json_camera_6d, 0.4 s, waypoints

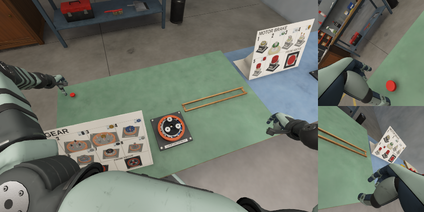R 449 86 578, 0 49 87, 38 -81 45, 20, tips 12 16 104, 13 62 105, 5 36 62, -8 34 55. L -523 -103 794, 0 50 87, 26 84 -48, 49, tips 13 4 105, 13 -81 106, 5 -36 62, -8 -34 55. Base. Head 12 60. Camera 717, 0 -50 -87
{"right": {"position": [0.449, 0.086, 0.578], "rotation": [-0.926, -0.327, 0.187, 0.376, -0.809, 0.451], "gripper": 0.020, "thumb": [0.012, 0.016, 0.104], "index": [0.013, 0.062, 0.105], "middle": [0.005, 0.036, 0.062], "ring": [-0.008, 0.034, 0.055]}, "left": {"position": [-0.523, -0.103, 0.794], "rotation": [0.966, -0.227, 0.126, 0.260, 0.836, -0.483], "gripper": 0.049, "thumb": [0.013, 0.004, 0.105], "index": [0.013, -0.081, 0.106], "middle": [0.005, -0.036, 0.062], "ring": [-0.008, -0.034, 0.055]}, "base": [0.000, 0.000, 0.000], "head": [0.209, 1.048]}

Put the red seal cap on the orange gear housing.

{"right": {"position": [0.450, 0.086, 0.578], "rotation": [-0.926, -0.327, 0.187, 0.376, -0.809, 0.451], "gripper": 0.021, "thumb": [0.013, 0.016, 0.104], "index": [0.013, 0.061, 0.105], "middle": [0.005, 0.036, 0.062], "ring": [-0.008, 0.034, 0.055]}, "left": {"position": [-0.523, -0.094, 0.810], "rotation": [0.965, -0.228, 0.127, 0.260, 0.837, -0.482], "gripper": 0.031, "thumb": [0.013, -0.011, 0.105], "index": [0.013, -0.070, 0.105], "middle": [0.005, -0.036, 0.062], "ring": [-0.008, -0.034, 0.055]}, "base": [0.000, 0.001, 0.000], "head": [0.207, 1.048]}
